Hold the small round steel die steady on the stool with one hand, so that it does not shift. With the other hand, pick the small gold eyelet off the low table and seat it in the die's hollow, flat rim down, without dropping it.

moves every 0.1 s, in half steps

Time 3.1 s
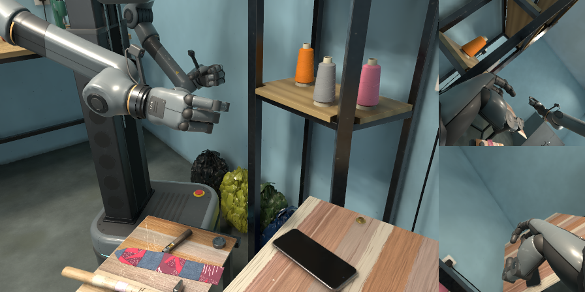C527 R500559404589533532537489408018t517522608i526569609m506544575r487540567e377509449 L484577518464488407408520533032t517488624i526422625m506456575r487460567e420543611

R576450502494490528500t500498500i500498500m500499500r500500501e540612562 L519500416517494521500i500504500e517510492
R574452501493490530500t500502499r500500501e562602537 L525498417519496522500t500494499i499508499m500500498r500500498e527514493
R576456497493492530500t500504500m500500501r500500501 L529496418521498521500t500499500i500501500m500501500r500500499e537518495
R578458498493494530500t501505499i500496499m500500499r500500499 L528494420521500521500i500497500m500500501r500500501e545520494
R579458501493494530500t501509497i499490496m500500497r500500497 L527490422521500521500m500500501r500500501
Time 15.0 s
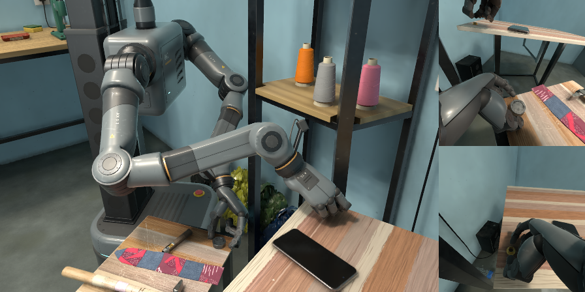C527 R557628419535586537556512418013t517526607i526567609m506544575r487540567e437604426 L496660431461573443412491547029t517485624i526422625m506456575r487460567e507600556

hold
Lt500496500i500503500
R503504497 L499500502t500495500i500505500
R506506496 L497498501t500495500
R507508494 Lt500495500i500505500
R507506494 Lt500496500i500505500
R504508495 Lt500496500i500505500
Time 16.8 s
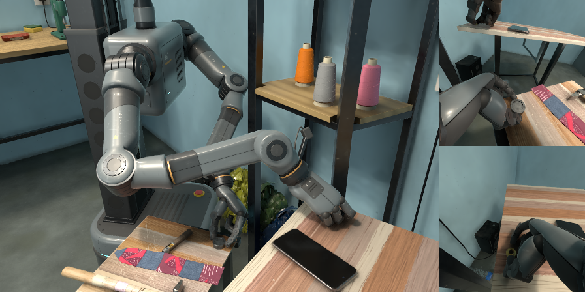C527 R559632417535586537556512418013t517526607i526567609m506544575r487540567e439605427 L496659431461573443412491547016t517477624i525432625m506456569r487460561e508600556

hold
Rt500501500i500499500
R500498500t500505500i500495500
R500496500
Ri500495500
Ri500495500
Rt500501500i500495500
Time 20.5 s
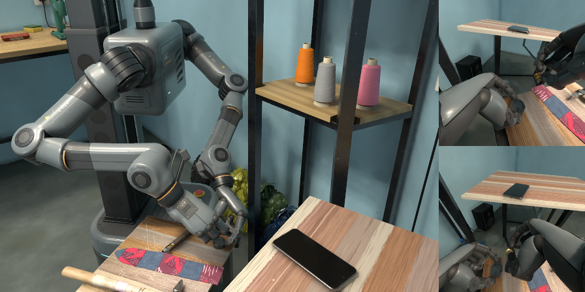C527 R490644419532586540563512423000t517532608i525555610m506544568r487541560e377600458 L496659431461573443412491547016t517477624i525432625m506456567r487459560e508600556

R473550525
R486534520
R495518511
R500506504
hold
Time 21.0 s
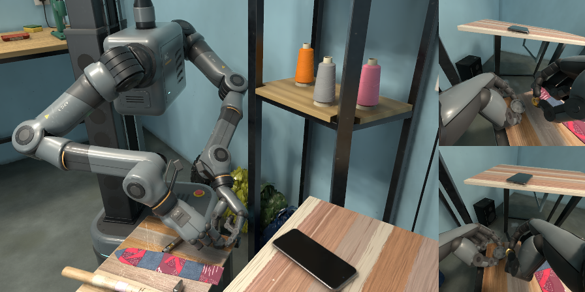C527 R486652424531586540564512424000t517532608i525555610m506544569r487541561e374600463 L496659431461573443412491547016t517477624i525432625m506456567r487459560e508600556

R500500500 Lt501494499i499507498
hold
hold
hold
R507506503
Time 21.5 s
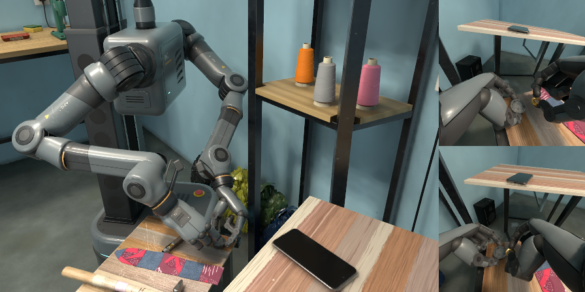C527 R486653424531586540564512424000t517532608i525555610m506544569r487541561e374600463 L496660431462573443412491547016t517477624i525433625m506456567r487459560e508600556

R516514509
R522522514
R526526516
R524522515
R517518510
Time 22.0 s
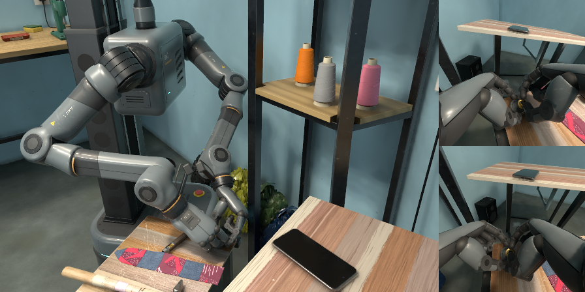C527 R491658428531586540564512424000t517532608i525555610m506544569r487541561e379606464 L496660431462573443412491547016t517477624i525433625m506456567r487459560e508600556

R508510506
hold
R500500500
hold
R500500500
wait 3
R500502500
R501504498
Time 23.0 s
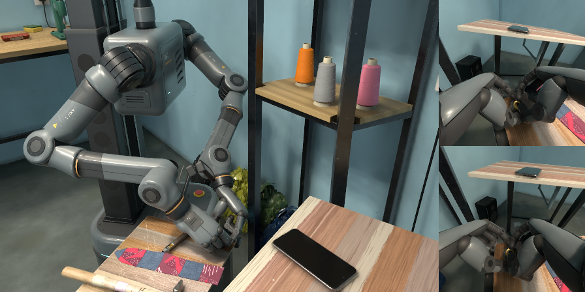C527 R492659428531586540564512424000t517532608i525555610m506544569r487541561e379607464 L496660431461573443412491547016t517477624i525433625m506456567r487459560e508600556

R501506498
R501504498
R501504498
R501504498
R501504498
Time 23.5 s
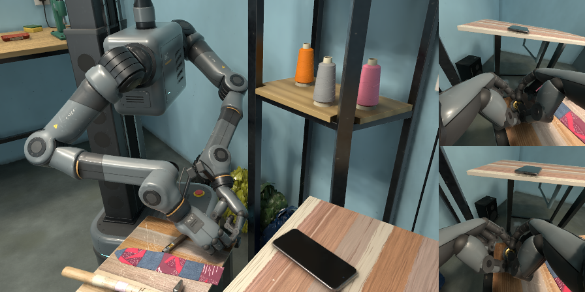C527 R493661428531586540564512424000t517532608i525555610m506544569r487541561e380608464 L496660431461573443412491547016t517477624i525433625m506456567r487459560e508600556

R500504500
R500500500 L500500500
hold
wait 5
R501500498
hold
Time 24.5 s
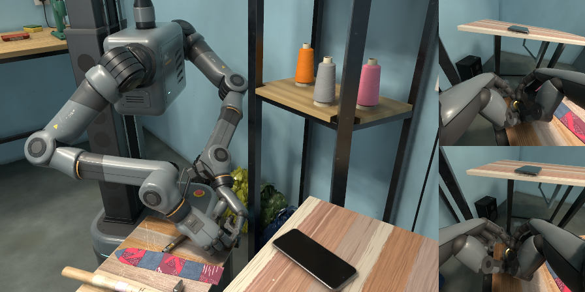C527 R493661428531586540564512424000t517532608i525555609m506544569r487541561e380608464 L496660431462573443412491547016t517477624i525433625m506456567r487459560e508600556

R503502499
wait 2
Rt500503499i500498498
Rt500501500i500499500
Rt500499500i500501500
R500500500t500498500i500502500
Rt500497500i500503500
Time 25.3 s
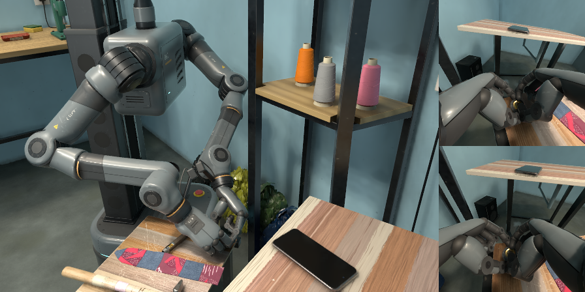C527 R493661427531586540564512424002t518531608i525555609m506544569r487541561e380608464 L496660431462573443412491547016t517477624i525432625m506456567r487459560e508600556

Rt500497500i500503500
Ri501506500m500500502r500500502
Rt500501500i501504500m500500504r500499504
Rm500500504
Rm500500503 Lt500495499i499506499m500500501
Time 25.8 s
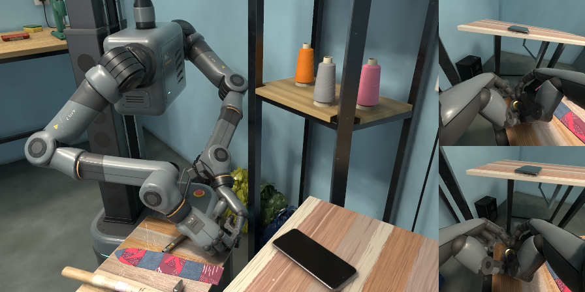C527 R493661427531586540564512424006t518530608i525561609m506544572r487540564e380608464 L496660431462573443412491547016t517477624i525432625m506456567r487459560e508600556

R499500502i500501500r500500501 Lr500500501
Ri500502500
Lm500500501
hold
hold
R498494499 Lt500497499i500503499
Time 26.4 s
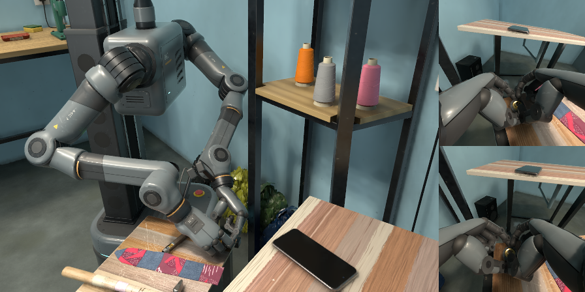C527 R493661428531586540564512424006t518530608i525562609m506544573r487540565e380608464 L496659431462573443412491547016t517477624i525432625m506456568r487459560e508600556

R497488497 Lt500501500i500501500
R497480492i500499500 Li500499500
R494472489t500501500m500500501r500500501 Lt500502500i500498500
R492466483 Lt500502500i500497500
R491464476m500500501r500500502 L500498500t500503500i500497500
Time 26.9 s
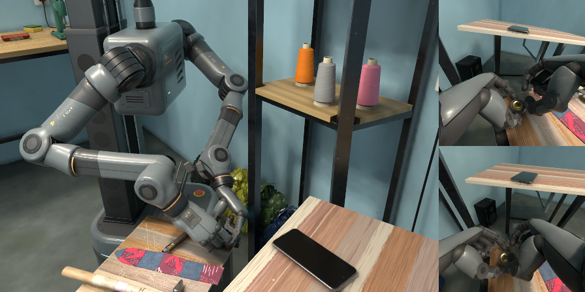C527 R492655425531586540564512424005t518531608i525561609m506543574r487540566e379605462 L496660431462573443412491547019t517480624i526430625m506456568r487459560e508600556

R490466469m500500501r500500501 L499490502497498501500t500508500i501491500m500500502r500501502
R490468465 L499480506494496504500t500509500i501490500m500500504r500501504
R491470463 L496466514491494505500t500506500m500500505r500501505
R489470462 L491456520486494507500m500500504r500500504
R489472462 L488450525483492508500m500500503e514516542
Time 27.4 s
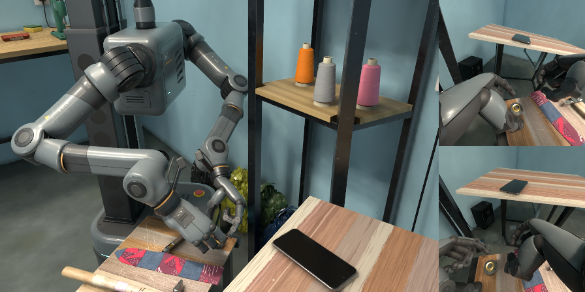C527 R489646416531586540564512424005t518531608i525561609m506543575r487540567e378600456 L495653433462567437411491545033t517488624i527420625m506456573r487460565e510602561

R489476462 L486450531483490508500e511518543
R490480465 L482454534483490508500r500500501e506520545
R492484470 L482460534485492509500e501524542
R495488478 L486470526489494506500e498520532
R496492485 L490480517492496503500
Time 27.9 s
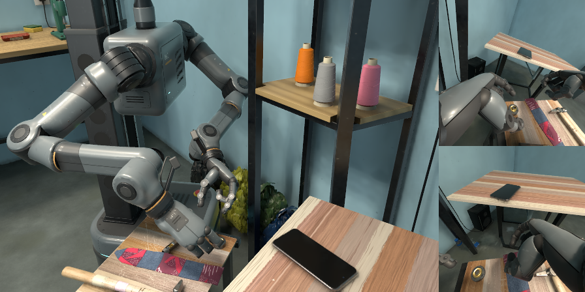C527 R486641407531586540564512424005t518531608i525561609m506543575r487540567e378597453 L491640442463555425408491538033t517488624i527420625m506456575r487460567e511607572

L494490508
hold
R500500500 L500500500499500502500
hold
hold
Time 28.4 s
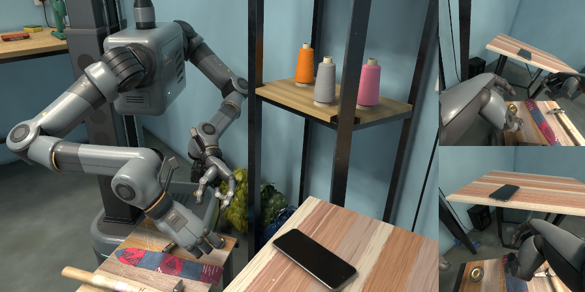C527 R486641406531586540564512424005t518531608i525561609m506543575r487540567e378596452 L490639442463554424408491538033t517488624i527420625m506456575r487460567e511608573

hold
hold
hold
hold
hold
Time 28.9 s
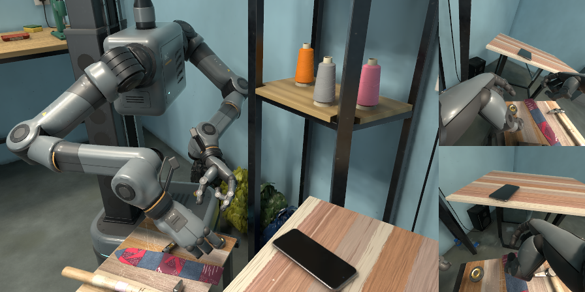C527 R486641406531586540564512424005t518531608i525561609m506543575r487540567e378596452 L491640442463554424408491538033t517488624i527420625m506456575r487460567e511608573

hold
hold
hold
hold
hold
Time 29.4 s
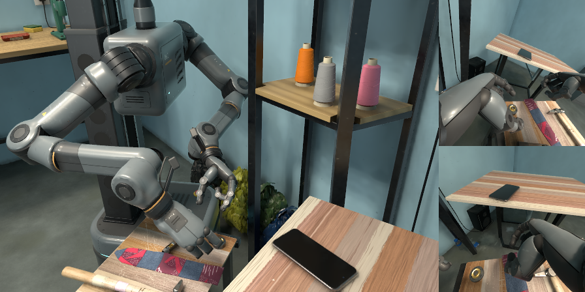C527 R486641406531586540564512424005t518531608i525561609m506543575r487540567e378596452 L491640442463554424408491538033t517488624i527420625m506456575r487460567e511608573

done
